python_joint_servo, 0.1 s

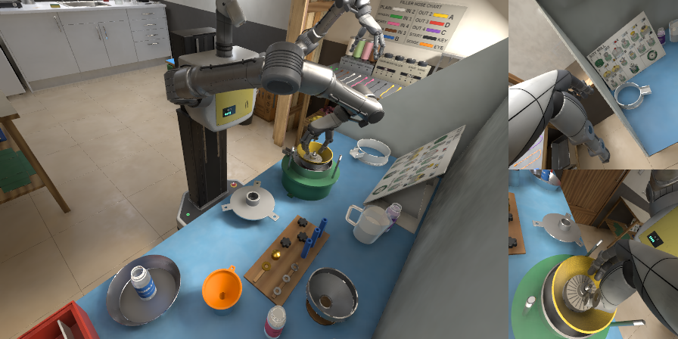R joints 116 15 -113 68 -40 101 12, 502 58 948, 0 -1 -100, -70 -72 1, 33, tips 15 28 133, 25 78 135, 7 76 134, -11 43 70. L joints -28 93 77 116 102 -98 25, 386 555 1197, 0 0 -100, -100 0 0, 104, tips 9 10 133, 25 -112 135, 7 -113 135, -11 -113 131. Torso joints 613. Base. Camera 813 -662 1464, -49 59 -65, 73 68 7
right.servo_j([2.023, 0.264, -1.972, 1.192, -0.693, 1.766, 0.217])
right.gripper.move(0.033)
right.move_thumb(0.015, 0.028, 0.133)
right.move_index(0.025, 0.078, 0.135)
right.move_middle(0.007, 0.076, 0.134)
right.move_ring(-0.011, 0.043, 0.070)
left.servo_j([-0.486, 1.625, 1.335, 2.018, 1.789, -1.711, 0.434])
left.gripper.move(0.104)
left.move_thumb(0.009, 0.010, 0.133)
left.move_index(0.025, -0.112, 0.135)
left.move_middle(0.007, -0.113, 0.135)
left.move_ring(-0.011, -0.113, 0.131)
torso.move(0.613)
base.move(0.000, 0.000, 0.000)

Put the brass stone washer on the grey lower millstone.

right.servo_j([2.065, 0.285, -1.957, 1.184, -0.670, 1.817, 0.209])
right.gripper.move(0.038)
right.move_thumb(0.014, 0.023, 0.134)
right.move_index(0.025, 0.077, 0.136)
right.move_middle(0.007, 0.078, 0.136)
right.move_ring(-0.011, 0.043, 0.072)
left.servo_j([-0.486, 1.624, 1.334, 2.020, 1.788, -1.709, 0.435])
torso.move(0.614)
